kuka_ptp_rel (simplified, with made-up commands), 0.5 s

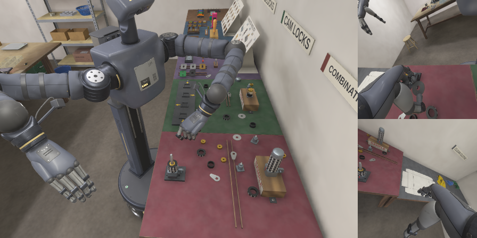R joints 64 124 -52 118 114 -60 -6, 330 -500 273, 0 0 -100, 100 9 0, 96, tips 15 -12 123, 21 106 124, 4 106 125, -13 107 122, -28 104 102. L joints 92 18 -97 97 118 -56 -39, 400 -79 118, -9 4 -100, 35 94 0, 21, tips 17 -21 107, 17 -70 108, 7 -45 63, -10 -42 56, -22 -42 51. Torso joints 686. Camera 759 -568 753, -48 58 -66, 79 60 -5

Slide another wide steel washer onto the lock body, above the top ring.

R: PTP_REL {A1 -0.10, A2 -0.11, A3 1.01, A4 -0.32, A5 0.32, A6 -0.83, A7 0.17}
L: PTP_REL {A1 4.11, A2 -16.25, A3 2.60, A4 -15.43, A5 4.24, A6 -2.96, A7 2.43}
L: GRIP(6.0)
SET_torso({t1 -4.8})
